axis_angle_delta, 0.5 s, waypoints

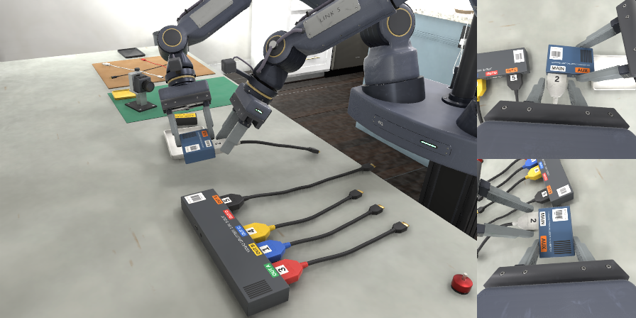R 630 -227 83, 10 61 -79, 93 -34 -14, 65. L 596 -156 94, 51 -19 -84, -36 -93 0, 46. Camera 1000 504 488, -48 -72 -49, -84 55 1

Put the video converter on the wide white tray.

right position: -0.3 -1.0 2.6; rotation: 0.51 -0.44 0.74 0.7; gripper: 4.5
left position: -1.5 0.4 7.2; rotation: -0.52 -0.38 0.77 0.9; gripper: 7.0
